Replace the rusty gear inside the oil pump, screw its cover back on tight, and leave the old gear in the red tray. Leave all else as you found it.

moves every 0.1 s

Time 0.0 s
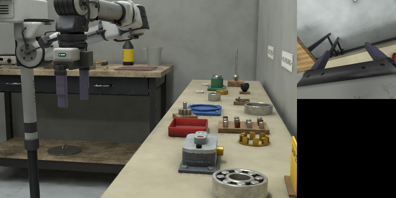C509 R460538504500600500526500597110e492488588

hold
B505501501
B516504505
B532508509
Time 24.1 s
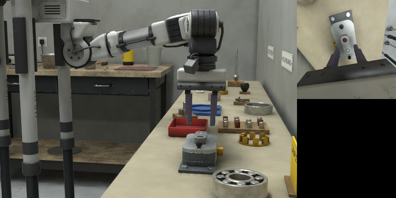C509 R535551500500600500402500519044e531494591

hold
R500508500
R501515500
R501518500
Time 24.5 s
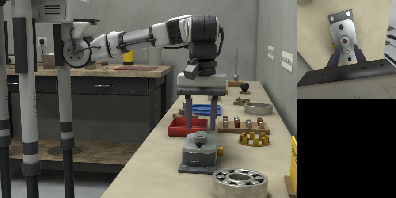C509 R536555500500600500402500519044e531495591

R500515500
R499514500
R500513500
R501509500
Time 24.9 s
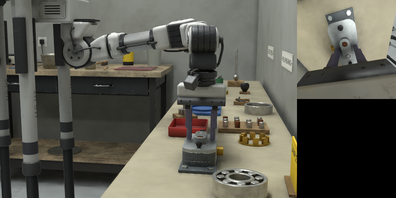C509 R536560500500600500402500519044e531498591

hold
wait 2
R500499500500500500460
R500499500500500500460
R500500500500500500460
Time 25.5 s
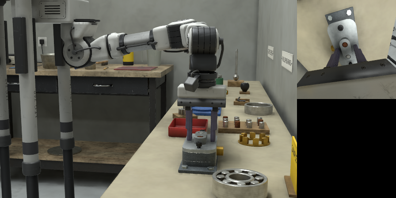C509 R536560500500600500402500519044e532498591

hold
R500500500500500500460
hold
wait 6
R500497500
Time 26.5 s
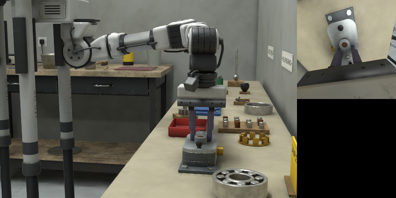C509 R536560500500600500402500519028e532498591

R500494500
R500491500
R500492500
R500494500
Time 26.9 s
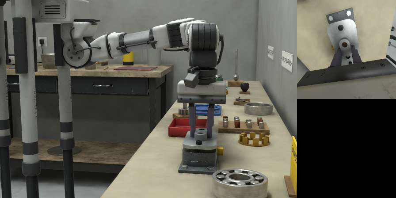C509 R536558500500600500402500519028e531497591

hold
hold
hold
R500488500
